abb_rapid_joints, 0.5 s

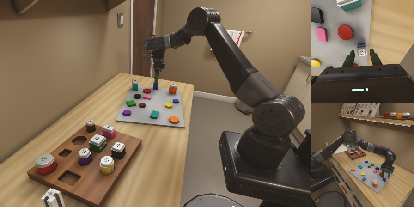R joints 40 64 43 0 73 -54, 552 -496 77, 0 0 -100, 25 -97 0, 47. Torso joints 499. Camera 384 537 497, 13 -86 -50, -98 -20 8
MoveAbsJ [39.8,63.7,43.2,-0.2,73.2,-54.0], vmax, fine, tool0;
g_MoveTo 47.0;
Set_torso [498.6];

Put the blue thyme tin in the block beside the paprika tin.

MoveAbsJ [39.7,65.1,44.0,-0.2,70.9,-54.0], vmax, fine, tool0;
